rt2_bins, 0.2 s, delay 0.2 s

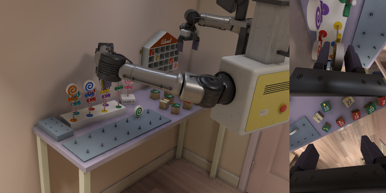R 544 -59 348, 0 0 -100, 0 -100 0, 94. L 569 422 193, 0 0 -100, -98 -19 0, 35. Base. Camera -728 986 764, 78 -48 -41, -50 -86 7

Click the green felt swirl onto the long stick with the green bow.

0 128 128 128 128 128 128 0 128 128 150 128 128 128 156 128 128 128
